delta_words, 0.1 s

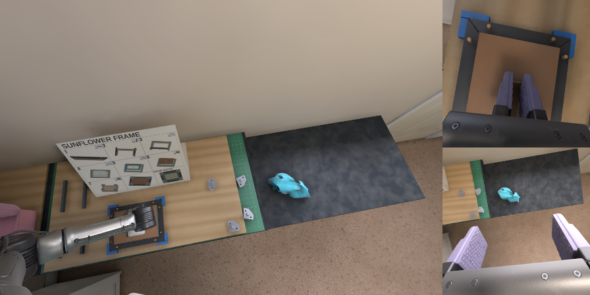R 416 260 -10, -3 85 53, 98 -8 18, 94. L -372 879 11, -61 79 -11, -18 0 98, 13. Base. Head 10 68. Camera 933, 0 93 37, 100 0 0

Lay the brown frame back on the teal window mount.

R right 0 L down 4 tipaway 0 close 6 B500500500 E499500
